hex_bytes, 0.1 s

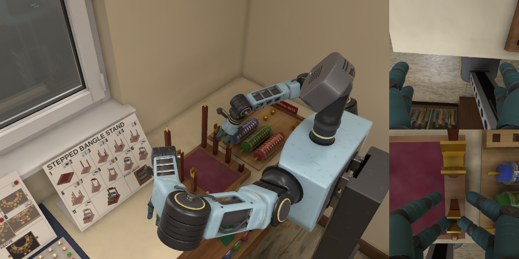R 136 1008 1070, -18 97 18, 70 0 72, 30, tips 19 -23 131, 19 23 131, -19 12 129, -19 -12 128. L -85 918 663, 0 100 0, 65 0 76, 112, tips 19 66 131, 19 -66 131, -19 -66 131, -19 66 131. Base. Camera 1174, 0 66 75, 100 0 0

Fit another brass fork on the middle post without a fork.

7FA801806800800800BB9800800800800800800800800800800800800800800800800800800000800800800800800800800800800800800800800800800
